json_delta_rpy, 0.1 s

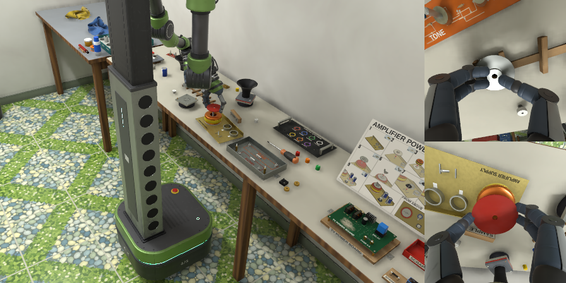R 297 -30 94, 0 0 -100, -29 96 0, 68, tips 0 -45 145, 12 40 146, -12 41 146. L 389 379 15, 0 0 -100, -39 -92 0, 12, tips 0 13 128, 12 -17 131, -12 -16 131. Base. Camera -698 -1436 1101, 47 67 -58, 83 -55 4

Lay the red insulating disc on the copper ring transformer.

{"right": {"position": {"x": 0.2, "y": -0.2, "z": -0.7}, "grip": 0.43}, "left": {"grip": 0.00}}
